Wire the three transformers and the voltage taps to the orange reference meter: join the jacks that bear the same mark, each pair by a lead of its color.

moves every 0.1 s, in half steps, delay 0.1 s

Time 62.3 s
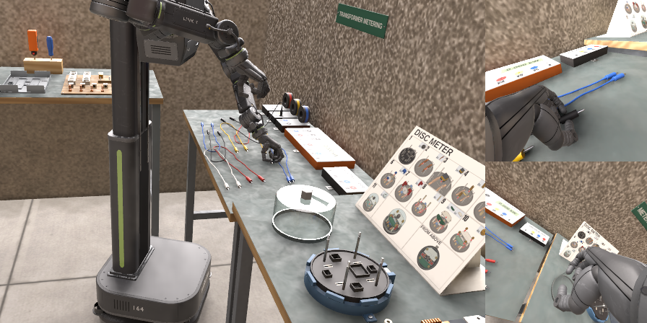C524 R517594570500600500600500502011t514522591i514556591m505537563r492534556l482533550e425531544 L546683663501585447400500499006t515473590i515446591m505464562r492466556l482467550e501609748

Lt499504500
Li500505500
Li501505500
hold
Li501505500
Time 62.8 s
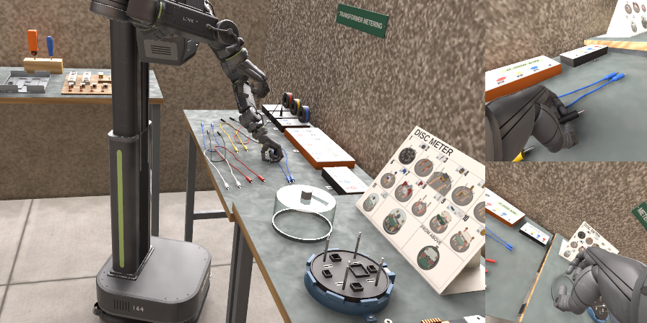C524 R517594570500600500600500502011t514522591i514556591m505537563r492534556l482533550e425531544 L546683663501585447400500499007t514476590i515450592m505464562r492466556l482467550e501609748

Li500505500
Li500505500
Li500505500
Li501505499
Li500501499
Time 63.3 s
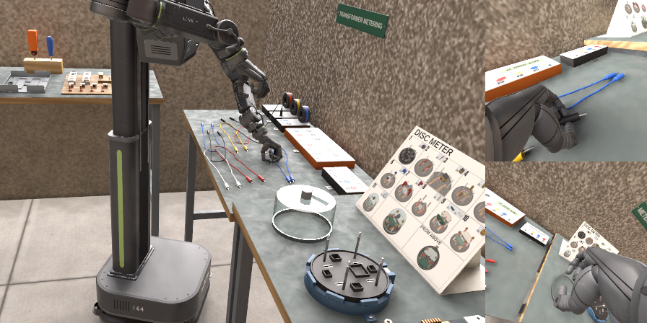C524 R517594570500600500600500502011t514522591i514556591m505537563r492534556l482533550e425531544 L546683663501585447400500499006t514477590i516454592m505464562r492466555l482467550e501609748

Lt500496499i500504498m500500499r500500499
Lt500493498i501506496m501500498r500500498l500500498
L497502503t501491497i502509495m501500497l501500498
L497494503m500500497r500500497
L497484503t501493497m500500497l501499498
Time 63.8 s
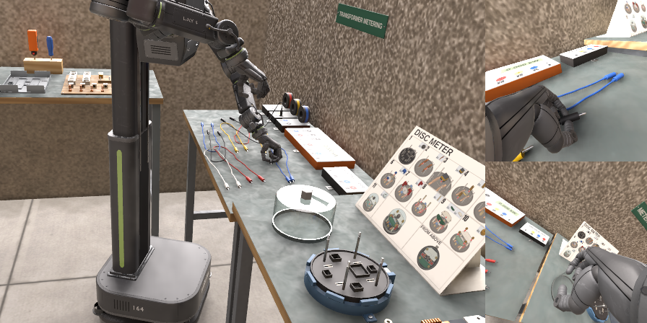C524 R517594570500600500600500502011t514522591i514556591m505537563r492534556l482533550e425531544 L546683663500585447400500499002t515474590i516455591m506464560r492466554l482467548e501609748

L497470501t501492497i502510495m500500497r500500498
L499458502t501493498i502509496r500500498l500500498
L499452502t500496498i501506497m500500497r500500498l500500498
L499454502t500497499i501505498r500500498
L497468501i501505497r500499498l500499498e513484510
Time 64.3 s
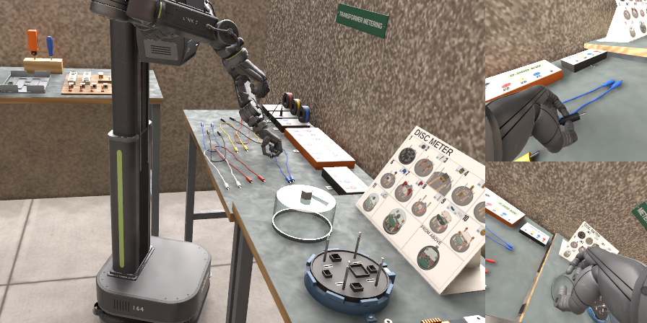C524 R517594570500600500600500502011t514522591i514556591m505537563r492534556l482533550e425531544 L546676663500585447400500499002t515474590i516455592m506464556r492467550l482466545e502607751

Lm500499499
L499494502
hold
hold
L507490510506506501500t501494497i502508496r500499500
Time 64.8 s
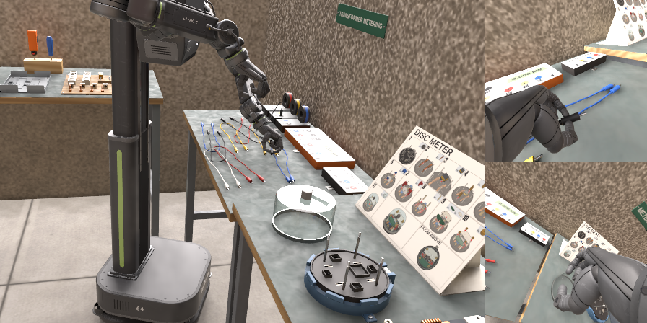C524 R517594570500600500600500502011t514522591i514556591m505537563r492534556l482533550e425531544 L546673663500585447400500499003t515474591i516455592m506463554r492466549l482465544e504605752

L519482517513512500500t501492496i502509495r500499499
L531474528523520497500t501491496i501510494m500500499
L539472535530524496500l500499499
L543470540536528494500r499499499
L543472540537530495500
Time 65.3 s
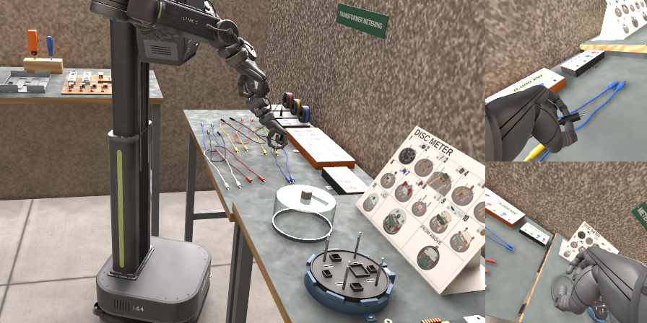C524 R517594570500600500600500502011t514522591i514556591m505537563r492534556l482533550e425531544 L551670668496592460401501511003t515474591i517456592m506463554r492465548l482465543e509598754

L543474540538530493500m500499499
L543478540537528491500
L543480540536528488500t501489495i501511493e536446492
L543482540534528487500t502491496i501509494e533450491
L543484541535530485500t502490496i501510494e528454491
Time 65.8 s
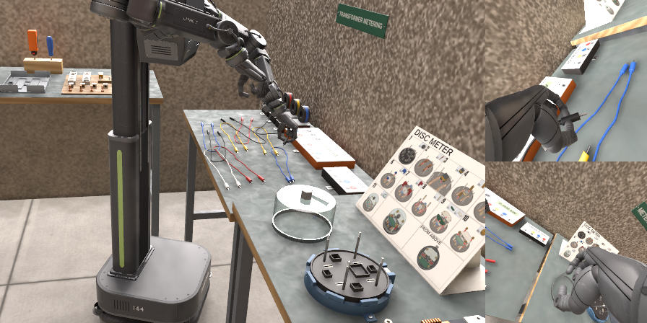C524 R517594570500600500600500502011t514522591i514556591m505537563r492534556l482533550e425531544 L561665677497599488405501532003t514474591i516456592m506462553r491464547l482464543e518586754

L541486541535530485500t502491496i502509495e523460493
L541486541534530483500t501491496i502509495e519466493
L541488541532528482500e516470494
L541488541531528479500
L541490541530528477500
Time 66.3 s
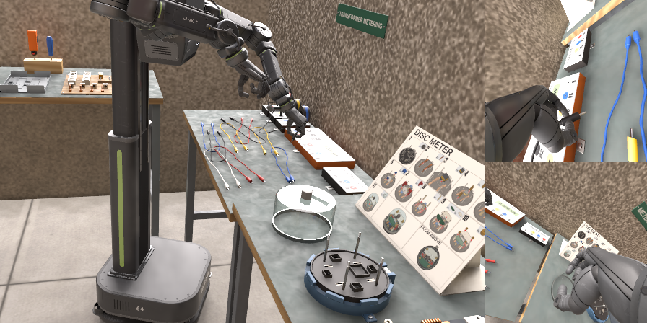C524 R517594570500600500600500502011t514522591i514556591m505537563r492534556l482533550e425531544 L570662686510599512415502553003t515474591i516456592m506462552r491464547l482464543e523578752

L540490542530528477500
L538492542529528476500
L537490543528528473500
L539492544528528473500
L539492544526528472500
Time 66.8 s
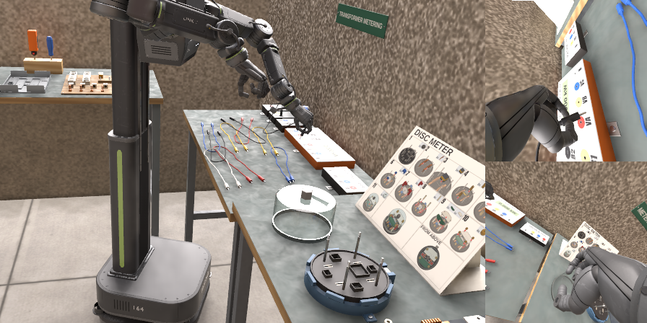C524 R517594570500600500600500502011t514522591i514556591m505537563r492534556l482533550e425531544 L580660696532590529429503570003t515474591i516456592m506462552r491464547l482464543e524574753

L539492544524528471500
L537492543523528469500e492502514
L538492546521528468500
L538492546519528467500
L538494546518528466500
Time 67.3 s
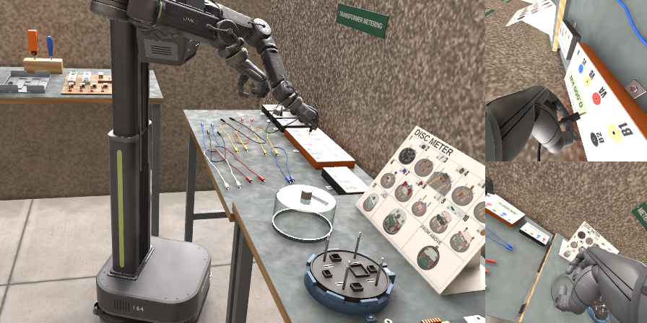C524 R517594570500600500600500502011t514522591i514556591m505537563r492534556l482533550e425531544 L590658705557575534446503584003t515474591i516456592m506462552r491464547l482464543e522574756

L539500544516528465500
L538508546516528465500t500489495i502511493
L528524535512522473500t501487494i503512492
L517538525508514482500t501486493i503513491
L506534511t501487494i502512492r500500499
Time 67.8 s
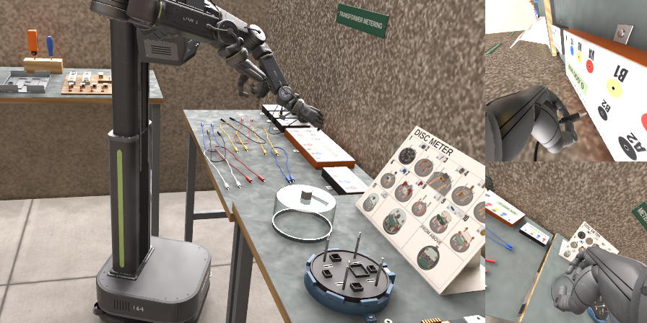C524 R517594570500600500600500502011t514522591i514556591m505537563r492534556l482533550e425531544 L599660714578556529463504593003t515474591i516456592m506462552r491464547l482464543e517581759

L502520505500504496500t501489495i502510494
L499506502t501491496i502509495
hold
hold
hold
